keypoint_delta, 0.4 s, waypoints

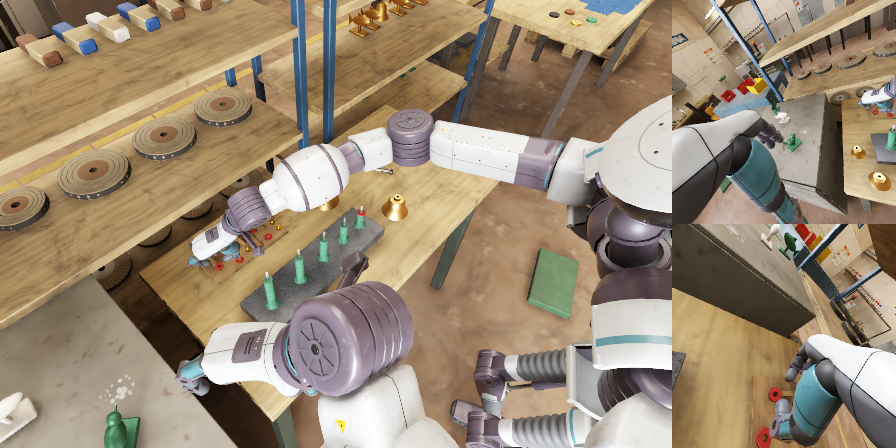R -305 952 647, -7 97 24, -96 0 -29, 19, tips 25 31 134, 25 85 136, 8 55 93. L -91 555 187, 0 100 1, 99 0 -10, 119, tips 21 14 152, 30 -130 154, 6 -130 154. Base. Camera 992, 2 77 64, 100 -3 0

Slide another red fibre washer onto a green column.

R499526501495500497503499499t499500500i500500500m500499499 L500500500 B500500500
